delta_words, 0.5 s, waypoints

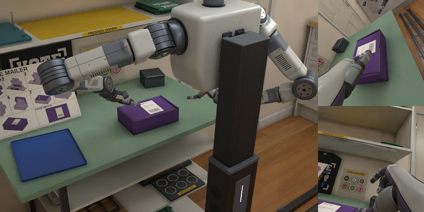R 139 775 1625, -83 41 37, -18 -83 53, 41, tips 15 8 124, 16 85 125, 6 44 74, -10 40 66, -21 39 60. L -151 827 1458, 1 100 2, -55 3 -84, 26, tips 55 -104 74, 27 -141 101, 5 -150 106, -17 -145 98, -39 -121 88. Base. Camera 1766, 0 47 88, 100 0 0

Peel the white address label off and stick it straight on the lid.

R right 0 close 1t500500500i500500500m500500500r500500499l500500500 L left 84 up 24 near 60 tipnear 1 ccw 3 tipleft 1 open 1t500500500i500497497m500497496r499501500l499498497 B500500500
